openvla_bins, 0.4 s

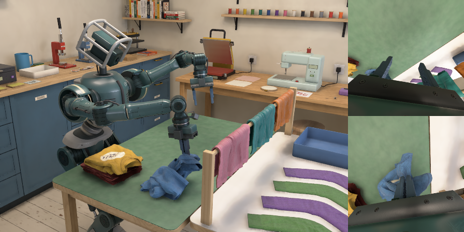R 49 152 1451, 15 95 26, 85 1 -53, 4. L 147 -69 1763, 12 99 5, 99 -12 -6, 70. Base. Camera 1534, 0 -94 -33

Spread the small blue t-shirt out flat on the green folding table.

137 60 138 132 132 112 1 128 128 128 128 128 128 163 128 128 128
